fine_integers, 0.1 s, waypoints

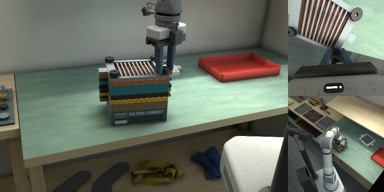R 303 369 976, 0 0 -100, 70 -72 0, 35. Camera -539 426 1302, 90 0 -45, 1 -100 3
30311,36906,97643,29072,11790,-1,3539

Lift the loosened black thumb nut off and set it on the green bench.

30299,36903,97659,31274,2499,-19,3539
